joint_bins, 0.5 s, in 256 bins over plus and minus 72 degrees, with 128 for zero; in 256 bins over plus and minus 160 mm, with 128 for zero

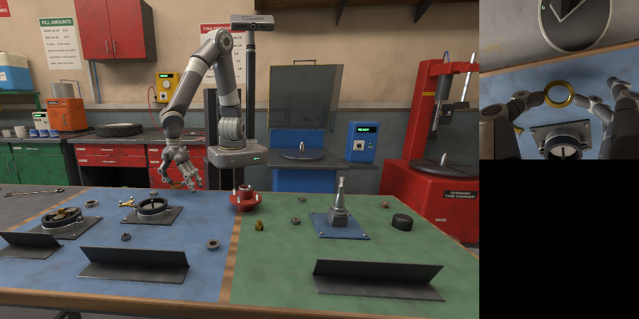R joints 40 8 -28 141 -2 37 -133, 191 -301 903, 0 0 -100, 64 77 0, 47, tips 0 -37 160, 30 96 176, 0 34 161, -30 96 176. Torso joints 731. Base. Camera 1141 -370 1261, -90 34 -26, 36 93 -1

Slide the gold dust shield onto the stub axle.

112 104 139 127 102 156 161 54 128 128 128 128 128 128 128 128 128 128 128 128 128 128 128 128
